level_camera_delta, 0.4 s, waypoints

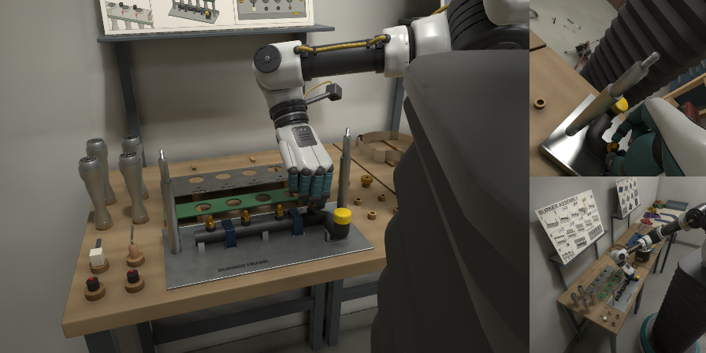R 76 337 582, -1 100 -1, 39 0 -92, 5, tips 14 32 124, 16 60 125, 7 44 70, -10 40 61, -21 40 56. Base. Camera 393, -1 44 90, 100 2 0

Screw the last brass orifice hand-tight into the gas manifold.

R500500499500522499495t502510498i501492498m500500500r500500500l500500500 B500500500
